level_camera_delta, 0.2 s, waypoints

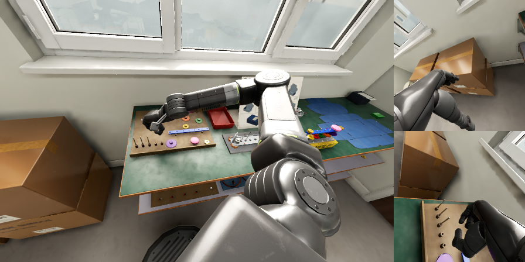R -150 465 408, -7 100 4, -89 -8 45, 4, tips 17 33 106, 18 61 108, 6 43 74, -10 40 66, -22 39 59. L -447 313 16, 0 100 0, 71 0 -70, 96, tips 15 12 123, 21 -106 124, 4 -106 125, -13 -107 122, -28 -104 102. Base. Head -46 41. Camera 560, 8 73 68, 99 -10 0

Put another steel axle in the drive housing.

R471514496501499501501t500500500i500500500m500500500r500500499l501500499 L501499500500500500500 B500500500
